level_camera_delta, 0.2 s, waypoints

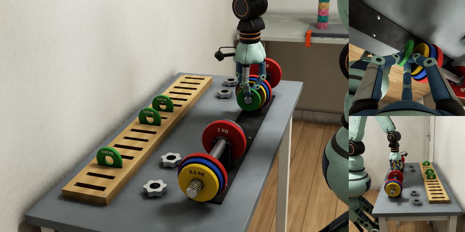R 191 529 1296, 0 100 -1, 37 1 93, 3, tips 0 -16 146, 5 4 144, -5 4 145. Base. Camera 635, -3 42 91, 100 6 0

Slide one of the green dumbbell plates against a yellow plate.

R501500501501502500502t500498500i502501500m498501500 B500500500
